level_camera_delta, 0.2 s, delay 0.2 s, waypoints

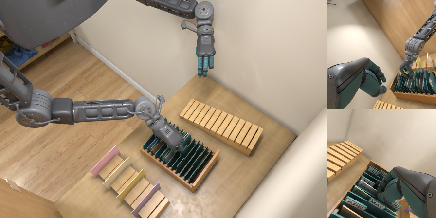R -11 948 398, 10 99 -6, 74 -12 -66, 0, tips 15 40 124, 24 53 125, 6 53 125, -10 43 56. L 96 771 617, -1 86 -51, 0 51 86, 8, tips 15 -35 124, 24 -58 125, 6 -58 125, -10 -40 66. Base. Camera 1063, -6 86 51, 100 7 0

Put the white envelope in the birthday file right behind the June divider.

R500500500501500500506t500495500i500504500m500504500r500500500 L500500500t500500500i500501500m500500500r500500500 B500500500
